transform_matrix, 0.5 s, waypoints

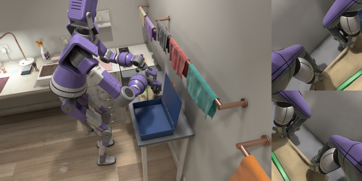R 500 -53 775, 0 0 -100, 97 26 0, 0, tips 15 39 125, 21 51 126, 4 49 125, -12 47 122. L 500 68 775, 1 0 -100, -97 25 -1, 0, tips 16 -38 125, 22 -50 126, 3 -47 126, -13 -47 122. Base. Camera 232 -1137 1757, 8 75 -65, 99 -16 -6
right matrix: -0.262 0.965 0.004 0.500 0.965 0.262 -0.001 -0.053 -0.002 0.004 -1.000 0.775; gripper: 0.000; thumb: 0.015 0.039 0.125; index: 0.021 0.051 0.126; middle: 0.004 0.049 0.125; ring: -0.012 0.047 0.122
left matrix: -0.252 -0.968 0.005 0.500 -0.968 0.252 -0.004 0.068 0.003 -0.006 -1.000 0.775; gripper: 0.000; thumb: 0.016 -0.038 0.125; index: 0.022 -0.050 0.126; middle: 0.003 -0.047 0.126; ring: -0.013 -0.047 0.122
base: 0.000 0.000 0.000

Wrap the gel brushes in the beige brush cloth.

right matrix: -0.261 0.965 0.002 0.464 0.965 0.261 -0.002 -0.053 -0.002 0.001 -1.000 0.800; thumb: 0.016 0.052 0.121; index: 0.020 0.043 0.123; middle: 0.004 0.048 0.124; ring: -0.013 0.047 0.122
left matrix: -0.253 -0.968 0.003 0.464 -0.968 0.253 -0.003 0.068 0.002 -0.004 -1.000 0.800; thumb: 0.016 -0.051 0.122; index: 0.021 -0.042 0.123; middle: 0.004 -0.044 0.124
